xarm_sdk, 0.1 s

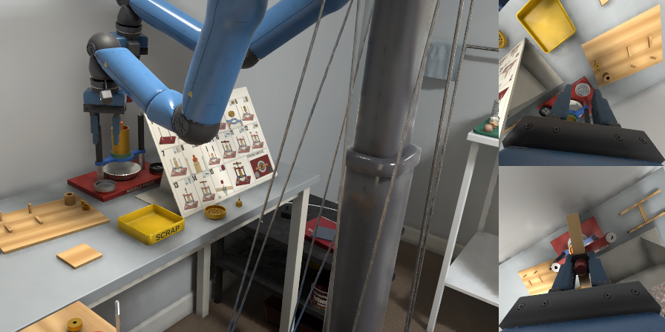R 625 56 311, 20 -7 -98, -33 -94 0, 27. L 509 216 195, 4 0 -100, 71 71 3, 39. Base. Camera -467 909 595, 56 -74 -37, -78 -62 6
right.set_servo_cartesian([625.1, 55.5, 310.6, 180.0, -12.0, -19.2])
right.set_gripper_position(247)
left.set_servo_cartesian([508.8, 216.3, 195.1, 178.1, 1.6, 135.0])
left.set_gripper_position(351)
base.move(0.0, 0.0, 0.0)

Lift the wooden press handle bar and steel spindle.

right.set_servo_cartesian([624.1, 6.9, 311.9, 180.0, -12.1, -19.3])
right.set_gripper_position(0)
left.set_servo_cartesian([527.6, 194.1, 197.2, 178.5, 1.3, 135.0])
base.move(-0.1, 0.1, 0.0)
